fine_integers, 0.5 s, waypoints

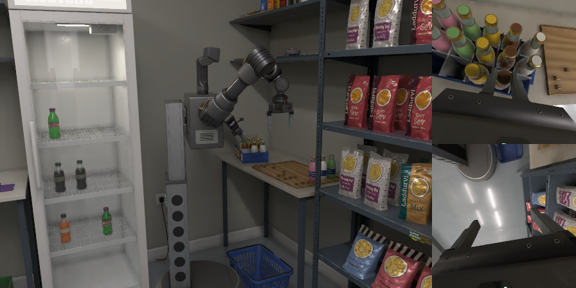R 398 -288 1203, -1 0 -100, 96 28 -1, 110. L 438 682 961, 62 4 -78, 7 -100 0, 29. Base. Camera -184 -2096 1499, 14 97 -20, 99 -15 -2
39849,-28826,120338,-18829,-25082,53,11000,43759,68244,96086,-29440,-1023,-10235,2881,0,0,0

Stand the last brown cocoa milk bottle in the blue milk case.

39808,-28960,120300,-18739,-25172,41,11000,43690,68105,95190,-29436,-1028,-10226,5181,42,-1,5
